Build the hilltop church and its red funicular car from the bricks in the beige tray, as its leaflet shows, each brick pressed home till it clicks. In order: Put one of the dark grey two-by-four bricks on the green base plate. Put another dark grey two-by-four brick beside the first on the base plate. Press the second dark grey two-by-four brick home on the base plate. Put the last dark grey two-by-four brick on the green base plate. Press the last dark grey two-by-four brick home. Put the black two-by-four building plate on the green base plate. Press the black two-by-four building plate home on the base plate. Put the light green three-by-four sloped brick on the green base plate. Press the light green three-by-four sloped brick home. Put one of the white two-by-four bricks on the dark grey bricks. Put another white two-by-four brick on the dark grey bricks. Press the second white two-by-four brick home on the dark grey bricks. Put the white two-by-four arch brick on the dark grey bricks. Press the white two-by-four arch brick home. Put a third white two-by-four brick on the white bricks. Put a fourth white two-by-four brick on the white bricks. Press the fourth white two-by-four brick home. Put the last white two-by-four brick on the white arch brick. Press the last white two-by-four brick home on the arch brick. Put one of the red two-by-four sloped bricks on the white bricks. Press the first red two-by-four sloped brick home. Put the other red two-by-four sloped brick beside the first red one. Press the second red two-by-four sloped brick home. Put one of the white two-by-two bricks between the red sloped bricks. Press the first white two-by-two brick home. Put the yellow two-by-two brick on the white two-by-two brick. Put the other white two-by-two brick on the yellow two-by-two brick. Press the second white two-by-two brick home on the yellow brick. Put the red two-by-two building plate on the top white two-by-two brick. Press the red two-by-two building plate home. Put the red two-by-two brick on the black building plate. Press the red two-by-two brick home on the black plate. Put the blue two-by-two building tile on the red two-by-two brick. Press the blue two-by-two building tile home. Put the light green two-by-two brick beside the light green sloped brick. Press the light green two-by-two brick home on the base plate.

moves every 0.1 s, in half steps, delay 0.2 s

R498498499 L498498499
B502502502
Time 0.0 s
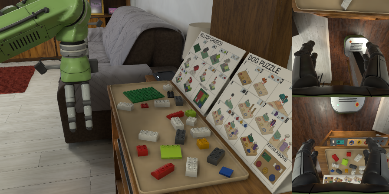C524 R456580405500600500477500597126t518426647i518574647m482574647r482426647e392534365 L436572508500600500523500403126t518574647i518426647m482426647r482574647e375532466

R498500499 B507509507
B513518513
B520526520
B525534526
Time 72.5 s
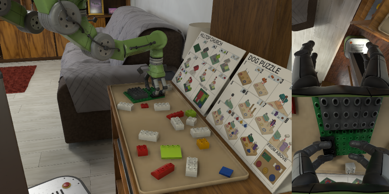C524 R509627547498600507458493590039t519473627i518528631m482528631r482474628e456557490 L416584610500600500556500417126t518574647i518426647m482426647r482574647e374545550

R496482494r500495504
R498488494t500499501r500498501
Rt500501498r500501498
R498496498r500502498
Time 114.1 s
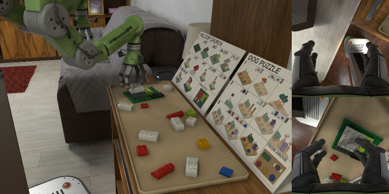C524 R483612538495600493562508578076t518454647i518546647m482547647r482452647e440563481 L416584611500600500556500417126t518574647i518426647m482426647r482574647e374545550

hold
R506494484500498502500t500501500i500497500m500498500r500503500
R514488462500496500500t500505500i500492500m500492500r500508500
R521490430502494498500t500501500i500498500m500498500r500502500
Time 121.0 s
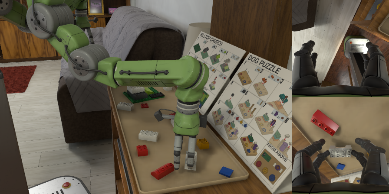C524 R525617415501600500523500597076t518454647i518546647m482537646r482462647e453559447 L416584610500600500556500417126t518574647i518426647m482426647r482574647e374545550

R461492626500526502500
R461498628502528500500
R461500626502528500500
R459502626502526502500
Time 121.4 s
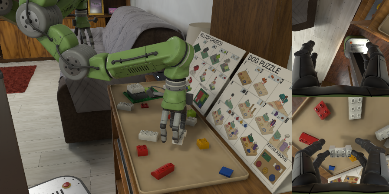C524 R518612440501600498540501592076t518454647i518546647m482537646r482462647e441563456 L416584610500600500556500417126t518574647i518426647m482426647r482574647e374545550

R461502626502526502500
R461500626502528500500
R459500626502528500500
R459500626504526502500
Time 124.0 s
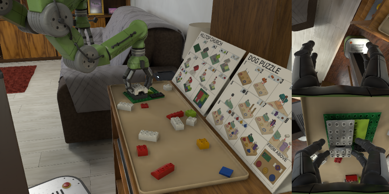C524 R490616537499600499591501542076t518454647i518546647m482537646r482462647e441565480 L416584611500600500556500417126t518574647i518426647m482426647r482574647e374545550

R498502506
R498502504
R498502502
R498504500
hold
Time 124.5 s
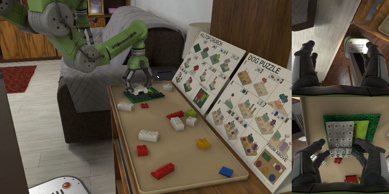C524 R490617538499600499591501543076t518454647i518546647m482537646r482462647e441565481 L416584611500600500556500417126t518574647i518426647m482426647r482574647e374545550

R498502498
R500504498
hold
hold
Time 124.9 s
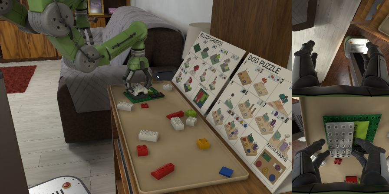C524 R490617539499600499591501542076t518454647i518546647m482537646r482463647e441566481 L416584611500600500556500417126t518574647i518426647m482426647r482574647e374545550

Rm500511500r500489500
Rm500515500r500485500
Rm500515500r500485500
Rm500508499r500492499
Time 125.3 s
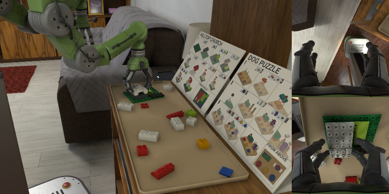C524 R490618539499600499591501542076t518454647i518546647m482545647r482455647e441566481 L416584611500600500556500417126t518574647i518426647m482426647r482574647e374545550

Rm500499500r500501500
Rm500496500r500504500
hold
hold
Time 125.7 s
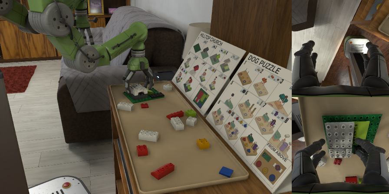C524 R490618539499600499591501542076t518454647i518546647m482550646r482450647e441566480 L416584611500600500556500417126t518574647i518426647m482426647r482574647e374545550

hold
R500486500500498500500r500501500
R504470500500494500500
R518462502500476500500
R532462506500458500500
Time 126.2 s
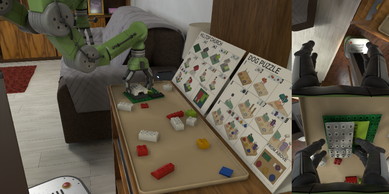C524 R490616539499600499590501544076t518454647i518546647m482548646r482452647e442565481 L416584611500600500556500417126t518574647i518426647m482426647r482574647e374545550

R542478510502444500500
R546498510502440498500
R536512506500456498500
R518520502500476500500
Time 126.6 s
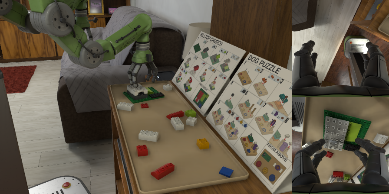C524 R498610540499600500570501571076t518454647i518546647m482548646r482452647e447561485 L416584611500600500556500417126t518574647i518426647m482426647r482574647e374545550

R506520500
R500516498502498498500
R498518498
R500522500
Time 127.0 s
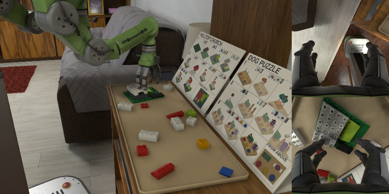C524 R502614541499600500557501582076t518454647i518546647m482548646r482452647e449561486 L416584611500600500556500417126t518574647i518426647m482426647r482574647e374545550

R502526500
R500528498
hold
R496522492
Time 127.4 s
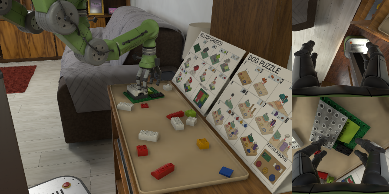C524 R502616542499600500557501582079t518450646i518546647m482548646r482452647e450560487 L416584610500600500556500417126t518574647i518426647m482426647r482574647e374545550

R494500490
R492480490
R494476494
hold
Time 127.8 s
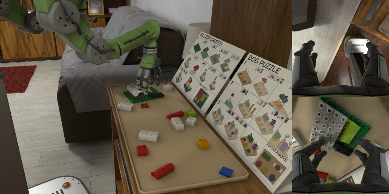C524 R502615541498600499557502582076t518453647i518546647m482548646r482452647e450561487 L416584611500600500556500417126t518574647i518426647m482426647r482574647e374545550

hold
hold
R506494486500504500500t500502500i500497500m500497500r500503500
R514488466500510500500t500508500i500492500m500491500r500508500
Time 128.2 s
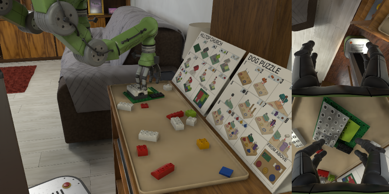C524 R501613541500600500557500582076t518454647i518546647m482548646r482452647e449561486 L416584610500600500556500417126t518574647i518426647m482426647r482574647e374545550

R523484436500520500500t500511500i500488500m500487500r500512500
R533486410500528500500t500511500i500488500m500488500r500512500
R541492392500534500500t500511500i500490500m500488500r500512500
R543498384498536500500t500505500i500495500m500495500r500505500
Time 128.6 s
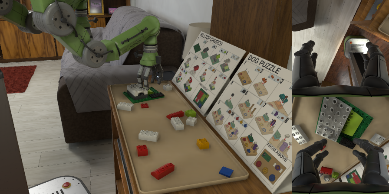C524 R505611531500600500566500575058t518463647i518537647m482538646r482461647e448563480 L416584611500600500556500417126t518574647i518426647m482426647r482574647e374545550

R545500382498536500500t500504500i500497500m500495500r500505500
R547504380498538500500t500504499i500495499m500496499r500505499
R545514380498538500500t500507498i500490497m500491498r500510498
R543524382498538500500t501500500i500499500m500499500r500501500
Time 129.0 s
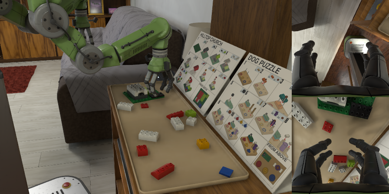C524 R515610506500600501584500555043t518471647i518530647m482530646r482470647e448564471 L416584610500600500556500417126t518574647i518426647m482426647r482574647e374545550

R543532388498536500500t500497501i500503501m500502501
R537534402498530498500
R527526428498522498500t500499500
R516516456498514498500
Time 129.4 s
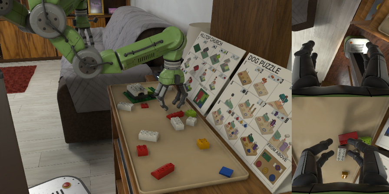C524 R524616481499600501595500530039t518472647i518527646m482528646r482473646e450565464 L416584610500600500556500417126t518574647i518426647m482426647r482574647e374545550

R506506480
R502500494
R500498498500502500500
R498498500
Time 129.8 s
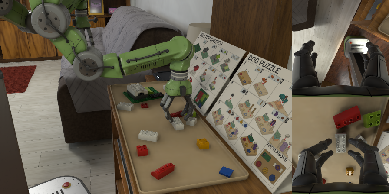C524 R528619472500600500598500522040t519472646i518528647m482528646r482472646e451565463 L416584610500600500556500417126t518574647i518426647m482426647r482574647e374545550

hold
R498500500
hold
R498504500
R500514502500498500500
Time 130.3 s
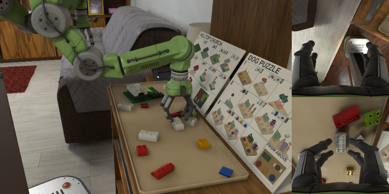C524 R528619472500600500598500521040t519472646i518528647m482528646r482472646e451565463 L416584610500600500556500417126t518574647i518426647m482426647r482574647e374545550

R500520502
R498518500
R498512500500500498500
R498508500
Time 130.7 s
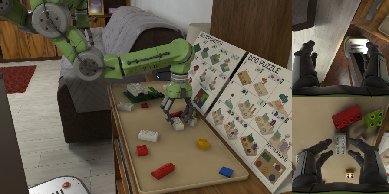C524 R528623473499600500598501521040t519472646i518528647m482528646r482472646e452566463 L416584610500600500556500417126t518574647i518426647m482426647r482574647e374545550

hold
hold
hold
hold
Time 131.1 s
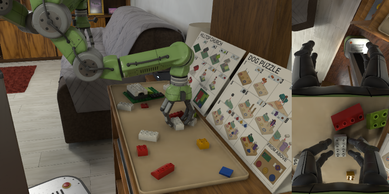C524 R528624473500600500598500521040t519472646i518528647m482528646r482472646e451566463 L416584610500600500556500417126t518574647i518426647m482426647r482574647e374545550

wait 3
Rt500505500i500495500m500495500r500505500
Rt500510500m500490500
Rt500505500i500495500m500495500r500505500
Rt500505500i500495500m500495500r500505500
Rt500499500i500499500m500501500r500505500
R498500500t500509497i500487496m500487496r500512496
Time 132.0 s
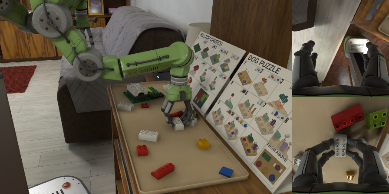C524 R528624473500600500598500521030t519478647i518524647m482522647r482476647e451566463 L416584610500600500556500417126t518574647i518426647m482426647r482574647e374545550

Rt500518493i500474490m500474490r500524490
Rt500522490i500469485m500468485r500529486
R498498500t500520492i500471487m500470487r500527488
Rt500519492i500473488m500473488r500526489
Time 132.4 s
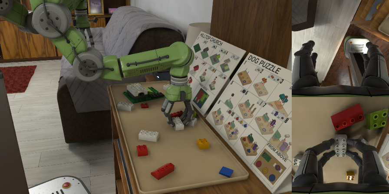C524 R528625473500600500598500521025t519480646i518522646m482521646r482479646e451566463 L416584610500600500556500417126t518574647i518426647m482426647r482574647e374545550

Rt500518493i500474489r500525490
Rm500474489r500524490
Ri500475489
R498492500
R498478500
R494458508500494500500
R484436524500482500500
R469430550500464500500
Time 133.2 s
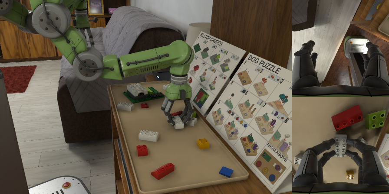C524 R527621473500600500598500522025t519480646i518522646m482521646r482479646e451565463 L416584610500600500556500417126t518574647i518426647m482426647r482574647e374545550

R451444581500444502500
R441466601498432502500
R435486611498424500500t500517493i500475490m500475489r500523490
R431496615500420502500
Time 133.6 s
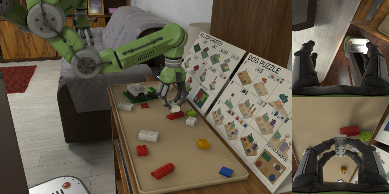C524 R520608487501600500585499552025t519480646i518522646m482521646r482479646e447564467 L416584610500600500556500417126t518574647i518426647m482426647r482574647e374545550

R431500615502420502500
R433500613502420502500
R431500613500420502500e490486530 Le500502500
R431500615502420502500
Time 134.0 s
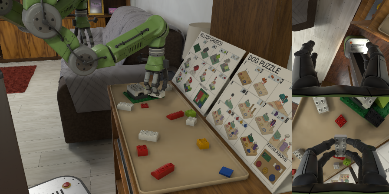C524 R504607515501600499534500594026t519480646i518522646m482521646r482479646e442564472 L416584610500600500556500417126t518574647i518426647m482426647r482574647e374545550

R431500615502420502500
R437502605502426500500
R447504589502436500500
R461510562502454502500
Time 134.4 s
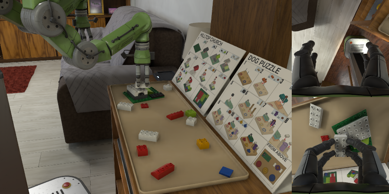C524 R491608537501600499483501599026t519480646i518522646m482521646r482479646e442561481 L416584611500600500556500417126t518574647i518426647m482426647r482574647e374545550

R478516534502474502500
R490516514
R496508502502496500500
hold
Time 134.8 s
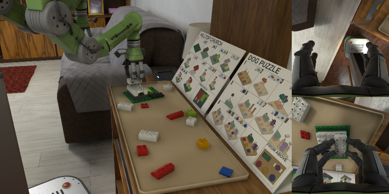C524 R485611549500600499455501590026t519480646i518522646m482521646r482479646e442560486 L416584611500600500556500417126t518574647i518426647m482426647r482574647e374545550

R500500498502500500500
hold
hold
R498498498
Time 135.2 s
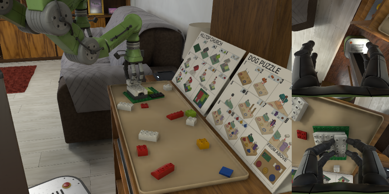C524 R484611549500600500455500589026t519480646i518522646m482521646r482479646e441560486 L416584611500600500556500417126t518574647i518426647m482426647r482574647e374545550

hold
R500502496
R502506496
R500506496
R500504498498500500500
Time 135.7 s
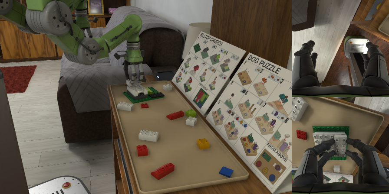C524 R485612549500600500455500589026t519480646i518522646m482521646r482479646e441560485 L416584611500600500556500417126t518574647i518426647m482426647r482574647e374545550

R500502498
R498502498500500500500
hold
hold
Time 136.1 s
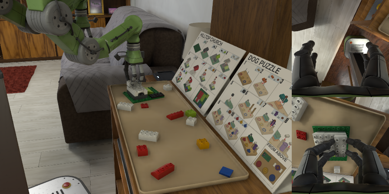C524 R485613549500600500455500589026t519480646i518522646m482521646r482479646e442560486 L416584611500600500556500417126t518574647i518426647m482426647r482574647e374545550

R500510498
R498516498
R498520498t500518493i500474490m500474489r500525490
R500526496t500520492i500473489m500473488r500527489
R500528496i500471487m500472487r500529487
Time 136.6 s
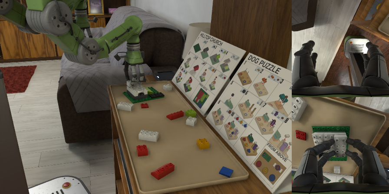C524 R485613549500600500455500589025t519480646i518521646m482520646r482478646e442560486 L416584610500600500556500417126t518574647i518426647m482426647r482574647e374545550

R500526498
R498524496t500521491m500471487
R500522496t500522491i500471487r500530487
R500512496i500470486m500470486
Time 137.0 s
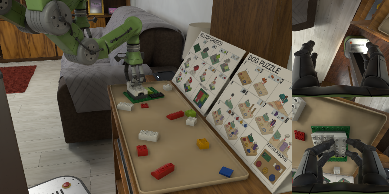C524 R485614549501600500455500589025t519480646i518521645m482520645r482478645e442561486 L416584610500600500556500417126t518574647i518426647m482426647r482574647e375545550

R500500496t500523490i500469486m500469486r500531486
R500498496
hold
R498500498
hold
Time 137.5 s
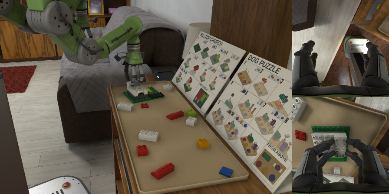C524 R485614549500600500455500589025t519480646i518521646m482520646r482479645e442561486 L416584611500600500556500417126t518574647i518426647m482426647r482574647e375545550

Rt500517494i500476491m500476491r500523491
Rt500506499i500491498m500491498r500508498
Rt500499500i500501500m500501500r500499500
hold
Rt500499500i500501500m500501500r500499500
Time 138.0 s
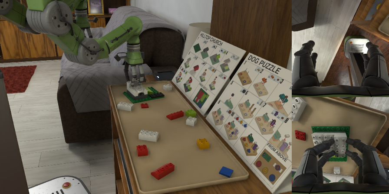C524 R485613549500600500455500589029t519478646i518523646m482521646r482477646e441561486 L416584611500600500556500417126t518574647i518426647m482426647r482574647e374545550

Rt500498500i500502500m500502500r500499500
Rt500495500i500504500m500505500r500496500
Rt500495500i500505500m500506500r500495500
Ri500503500r500497500
hold
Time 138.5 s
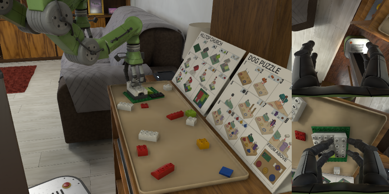C524 R485614549500600500455500589039t519473646i518527646m482527646r482472646e441561486 L416584611500600500556500417126t518574647i518426647m482426647r482574647e374545550

hold
hold
R500484498t500494500i500506500m500506500r500494500
R500472496t500488500i500512500m500511500r500488500
R500466496t500484500i500516500m500516500r500484500
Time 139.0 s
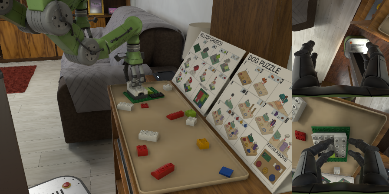C524 R485613549500600500455500589042t519470646i518529646m482530646r482471646e441560486 L416584611500600500556500417126t518574647i518426647m482426647r482574647e374545550

R500466490500498500500i500513500r500487500
R504478466500492500500
R507494438500486500500m500503500
R515504406500478500500
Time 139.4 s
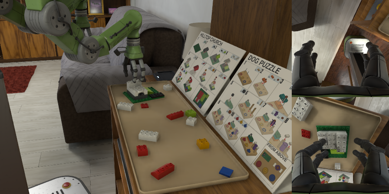C524 R485606545500600500452500588074t519455646i518545646m482545646r482455646e441560484 L416584611500600500556500417126t518574647i518426647m482426647r482574647e374545550

R517506382498474500500
R519508372498472500500
R519512370498470500500
R519516370498468500500
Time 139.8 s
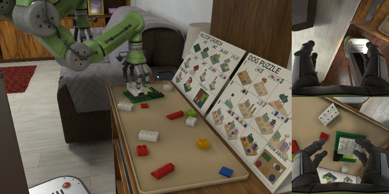C524 R488607522500600501437500578075t519455646i518546646m482546646r482454646e434562469 L416584610500600500556500417126t518574647i518426647m482426647r482574647e374545550

R519518370498468500500
R519520368498470500500
R519522368498470500500
R519522368498470498500
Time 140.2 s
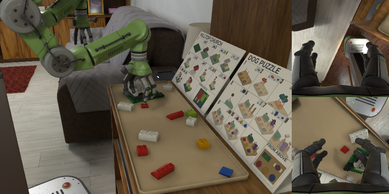C524 R492611493499600501420499560075t519455646i518546646m482546646r482454646e424562460 L416584610500600500556500417126t518574647i518426647m482426647r482574647e374545550

R519522368496470498500
R519522370496470498500
R517518376496470498500
R515514396496476500500
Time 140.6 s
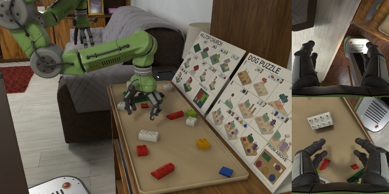C524 R497616461500600501407499538075t519455646i518546646m482546646r482454646e420562459 L416584610500600500556500417126t518574647i518426647m482426647r482574647e375545550

R511512424498482500500
R506510456498490498500
R502508482
R502504494
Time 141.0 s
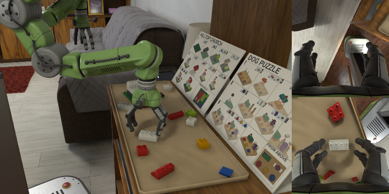C524 R499619448500600501404500527075t519455646i518546646m482546646r482454646e423561459 L416584610500600500556500417126t518574647i518426647m482426647r482574647e375545550

R500502498498500500500
hold
hold
R500510500
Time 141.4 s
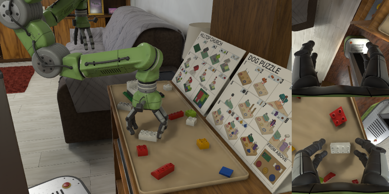C524 R499620447500600500404500527075t519455646i518546646m482546646r482454646e423562459 L416584610500600500556500417126t518574647i518426647m482426647r482574647e375545550

R500518500
R498518500
R498516500
R498510498
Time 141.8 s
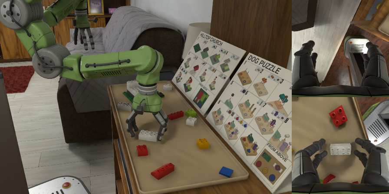C524 R499623447500600500404500527075t519455646i518546646m482546646r482454646e423562459 L416584610500600500556500417126t518574647i518426647m482426647r482574647e375545550

R498506498
hold
hold
hold
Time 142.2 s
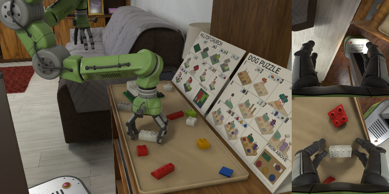C524 R499625447500600500404500527075t519455646i518546646m482546646r482454646e423563459 L416584610500600500556500417126t518574647i518426647m482426647r482574647e375545550

Rm500491500r500510500
hold
Rm500492500
hold
Rm500494500r500505501
R498498500500498500500m500492500r500507501
Rm500490500r500509501
